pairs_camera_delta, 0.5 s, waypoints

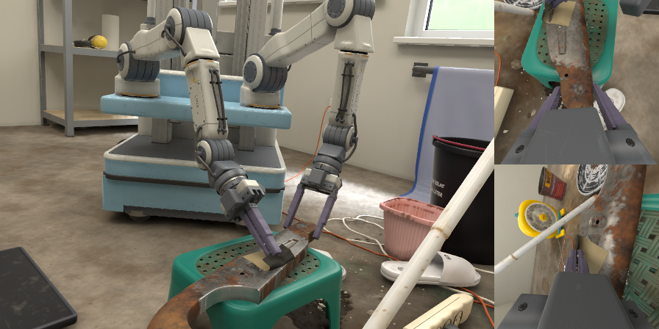R 45 156 723, 47 73 -50, -57 68 45, 2. L 125 145 912, -40 88 -26, -82 -22 52, 62. Camera 512, 9 -97 -24

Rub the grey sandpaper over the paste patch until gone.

R: position x=+27 y=-5 z=+30 grip=+2 | L: position x=+0 y=+2 z=+0 rotation rx=-0.3 ry=+0.3 rz=-0.4 grip=-4
